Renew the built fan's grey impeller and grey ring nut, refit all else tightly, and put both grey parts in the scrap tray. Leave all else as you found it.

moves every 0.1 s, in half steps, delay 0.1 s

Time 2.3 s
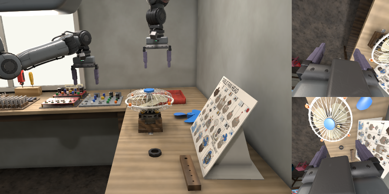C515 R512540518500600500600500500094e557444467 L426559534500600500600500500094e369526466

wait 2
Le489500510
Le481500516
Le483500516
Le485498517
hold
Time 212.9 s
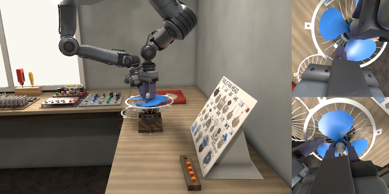C515 R502578532500600500558500419042e530494466 L497586549531587461421500439000e401514560

R500500500500402500500
R502500501500384500500
R498500499499382502500e528468520
R498500499499382502500
R502500501500382500500
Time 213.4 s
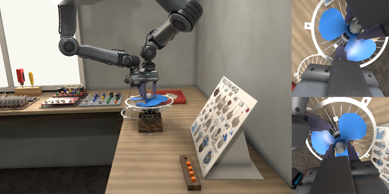C515 R502578532500600500600500509042e537486471 L497586549531587461421500439000e401514560

R500500500500382500500
R500498500500382500500e522464526
R500498500500382500500
R500500500500384500500
R500500500500384500500e515462531
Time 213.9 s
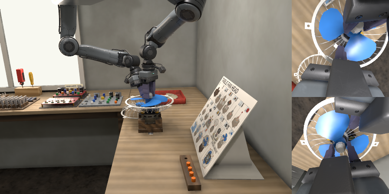C515 R502578532500600500536500593042e542477478 L497586549531587461421500439000e401514560

R500500500500382500500
R500500500500382500500
R498500499499382502500e509460537
R500498500500382500500
R502498501500382500500
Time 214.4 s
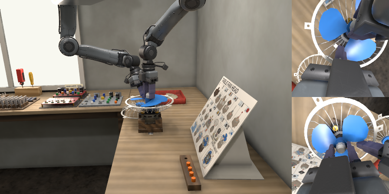C515 R502578532500600500432500573042e545466488 L497586549531587461421500439000e401514560

R500500500500382500500
R500500500500382500500e498468532
R500500500500382500500e498484516
R500500500500384500500e499496504
R500500500500384500500e499498502
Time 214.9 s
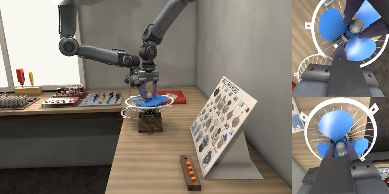C515 R502578532500600500404500471042e544459495 L497586549531587461421500439000e401514560

R500500500500382500500e499498502
R500500500500382500500e501502498
R500500500500386500460e501504496
R500500500500406500460e501510490
R500500500500432500460
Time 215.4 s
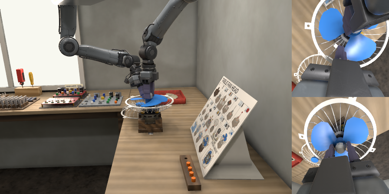C515 R502578532500600500477500403042e544460494 L497586549531587461421500439000e401514560

R500500500500464500500
R500500500500488500469
R500500500500498500500
hold
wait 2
R500500500500550500500
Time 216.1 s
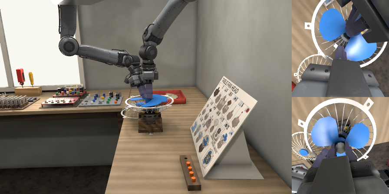C515 R502578532500600500493500400030e544459495 L497586549531587461421500439000e401514560

R500500500500600500500
R500500500500616500500
R500500500500616500500
R500500500500618500500
R500500500500618500500
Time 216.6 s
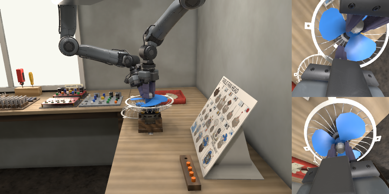C515 R502578532500600500416500445030e544470484 L497586549531587461421500439000e401514560

R500500500500618500500
R500500500500618500500
R500500500500618500500
R502500501500618500500
R502500501500616500500
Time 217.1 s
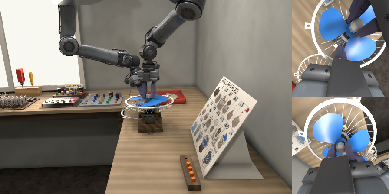C515 R502578532500600500414500552030e540480475 L497586549531587461421500439000e401514560

R502500501501618498500
R502500501499618498500
R502500501498618499500
R502500499500616500500
R501500498500616500500
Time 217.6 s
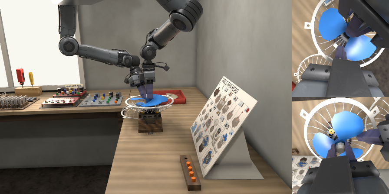C515 R502578532500600500509500600030e534489468 L497586549530587461421500439000e401514560

R501500498498618499500e479524486
R501500498498618499500e490510497
R501500498498618499500e501500502
R501500498500618500500e501500502
R501500498500618500500e499500502
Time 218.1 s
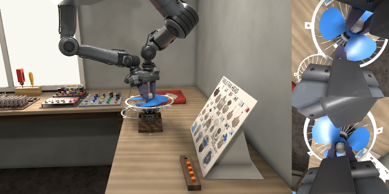C515 R502578532500600500593500536030e532492466 L497586549530587461421500439000e401514560

R501500498498618499500e501496504
R501500498498618499500e496502501
R501500498500614500511e498502499
R501500498500594500500
R501500498500568500500
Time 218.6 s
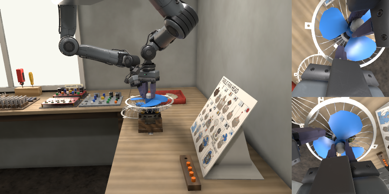C515 R502578532500600500576500435030e531493465 L497586549531587461421500439000e401514560

R500500500498536499500
R500500500498512499500
hold
hold
hold
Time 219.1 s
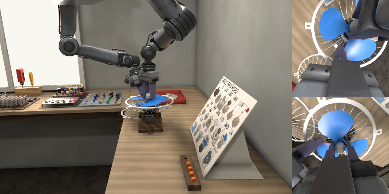C515 R502579532500600500558500419041e529494465 L497586549531587461421500439000e401514560

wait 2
R500500500500450500500
R500500500500400500500e527472515
R502500501500384500500
R500500500500384500500
R498500499499382502500
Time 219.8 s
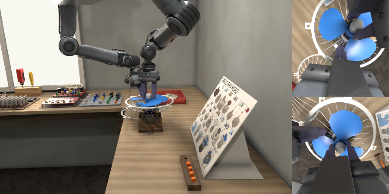C515 R502579532500600500597500475041e535488469 L497586549531587461421500439000e401514560

R500498500499382502500e527466524
R502498501500382500500
R500500500500382500500
R498500499500382500500e520464528
R500500500500382500500
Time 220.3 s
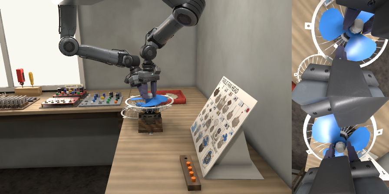C515 R502579532500600500564500577041e541479476 L497586549531587461421500439000e401514560

R502500501500384500500
R500500500500384500500
R500500500500382500500e513458537
R500500500500382500500
R500498500500382500500
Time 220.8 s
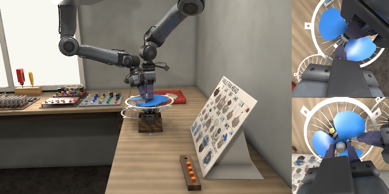C515 R502579532500600500459500591041e544469485 L497586549531587461421500439000e401514560

R498500499500382500500
R500500500500382500500
R500500500500382500500
R500498500500382500500e497474528
R500498500500384500500e499488510
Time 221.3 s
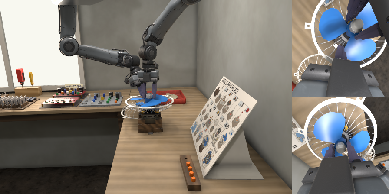C515 R502579532500600500400500503041e544460495 L497586549531587461421500439000e401514560

R500500500500384500500e500500500
R500500500498382499500e501504496
R500500500498382499500e499506498
R500500500500386500460e500498500
R500500500499406502500e501502496
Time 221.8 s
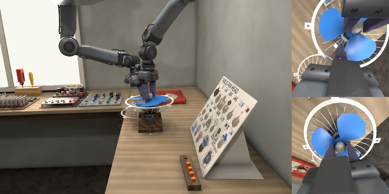C515 R502578532500600500452500412041e544460495 L497586549531587461421500439000e401514560

R500500500500432500500
R500500500500464500500
R500500500500488500500
hold
hold
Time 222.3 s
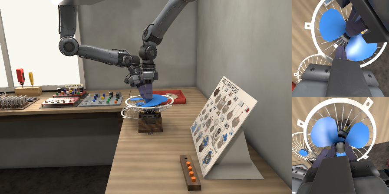C515 R502579532500600500493500400030e544459495 L497586549531587461421500439000e401514560

hold
hold
R500500500500546500500
R499500502500592500500
R500500500500610500500
R502500501500610500500
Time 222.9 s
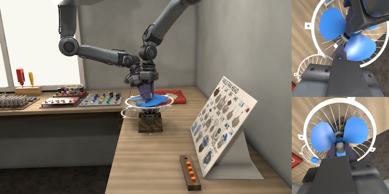C515 R502579532500600499442500419030e544465490 L497586549530587461421500439000e401514560

R502500501500610500500
R502500501501610498500
R500500500501610498500
R502500501501610498500
R502500501500608500500
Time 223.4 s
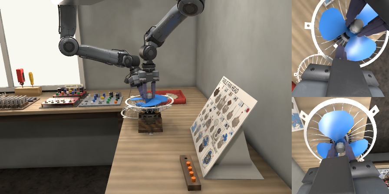C515 R502579532500600500400500510030e543475480 L497586549531587461421500439000e401514560

R502500501500610500500
R502500501501610498500
R502500501501610498500
R502500501498610499500
R502500499498610499500
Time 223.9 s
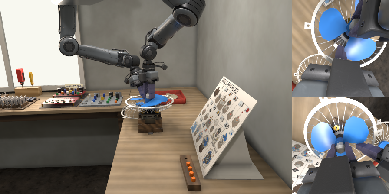C515 R502579532499600500458500591030e538484472 L497586549530587461421500439000e401514560

R501500498501610498500
R501500498501608498500
R501500498498608499500
R502500501498602501500e490510497
R501500498498564499500e505494505
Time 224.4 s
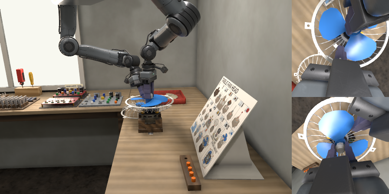C515 R502579532500600500555500583030e533491467 L497586549530587461421500439000e401514560

R501500498500524500500
hold
hold
R500500500498526499500
R500500500498552499500e498504501
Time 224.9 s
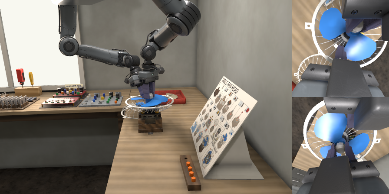C515 R502579532500600500569500572030e533491467 L497586549531587461421500439000e401514560

R501500498500562500500e502498501
R502500501500564500500
R502500501500566500500e499502498
R502500501500566500500e504496501
R502500501500566500500
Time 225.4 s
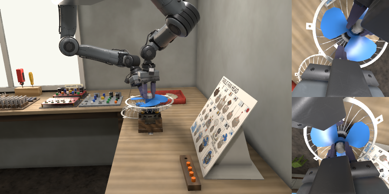C515 R502579531500600500597500522030e533491467 L498585549531587461421501438000e401514560

R501500502500564500500e497504497
R501500502501550498500e505496503
R503500503501536498500
R503500503500528500500
R504500501500526500500
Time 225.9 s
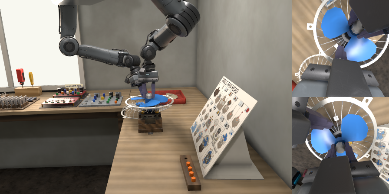C515 R501579532500600499599500484031e532491467 L498585549531587461421501438000e401514560

R504500501502526499500
R502500501501528498500e501500498
R502500501501540498500e509490506
R501500502501556498500
R502500501500564500500
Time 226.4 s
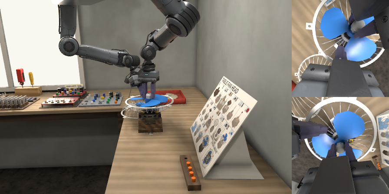C515 R501579532500600500588500453031e532491467 L498585549531587461421501438000e401514560

R502500501500568500500e490512491
R502500499501568498500
R502502499501562498500
R501502498500540500500
hold
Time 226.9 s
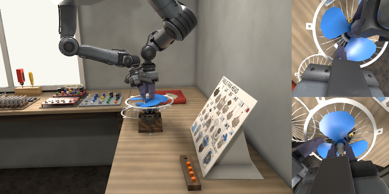C515 R502579532500600500553501415030e529495465 L498585549531587461421501438000e401514560

hold
hold
hold
R500500500498504499511 L490490499
L487480503
